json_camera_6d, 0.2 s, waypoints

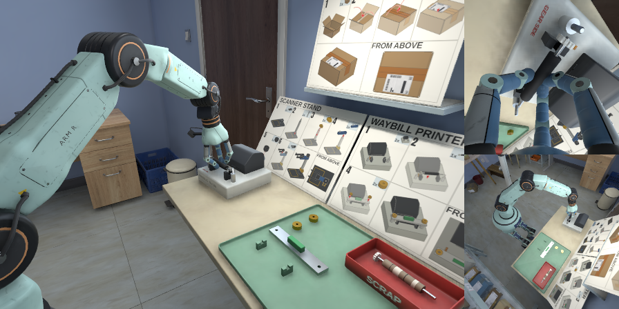R -39 29 987, 19 86 47, 77 -43 47, 7, tips 0 -20 146, 5 5 143, -5 5 143. Base. Camera 488, -5 -93 -37
{"arm": {"position": [-0.039, 0.029, 0.987], "rotation": [-0.604, -0.280, 0.746, 0.774, -0.427, 0.467], "gripper": 0.007, "thumb": [0.000, -0.020, 0.146], "index": [0.005, 0.005, 0.143], "middle": [-0.005, 0.005, 0.143]}, "base": [0.000, 0.000, 0.000]}

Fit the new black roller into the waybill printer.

{"arm": {"position": [-0.039, 0.033, 0.988], "rotation": [-0.599, -0.283, 0.749, 0.778, -0.427, 0.461], "gripper": 0.004, "thumb": [0.000, 0.000, 0.135], "index": [-0.012, -0.007, 0.129], "middle": [0.013, -0.008, 0.128]}, "base": [0.000, 0.000, 0.000]}
